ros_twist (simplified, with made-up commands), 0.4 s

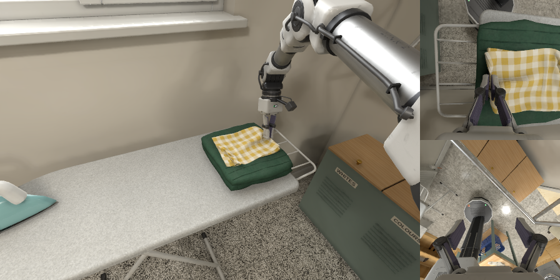R 564 -247 1330, 0 0 -100, 0 -100 0, 96. L 552 456 959, -32 -17 -93, -70 71 11, 3. Camera -124 451 1461, 72 24 -64, 35 -94 4

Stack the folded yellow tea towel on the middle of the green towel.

right_twist: {linear: {x: -0.001, y: 0.001, z: 0.001}, angular: {x: 0.00, y: 0.00, z: 0.00}}
right_gripper: {position: 0.096}
left_twist: {linear: {x: -0.001, y: 0.000, z: 0.000}, angular: {x: 0.00, y: 0.00, z: 0.00}}
left_gripper: {position: 0.006}
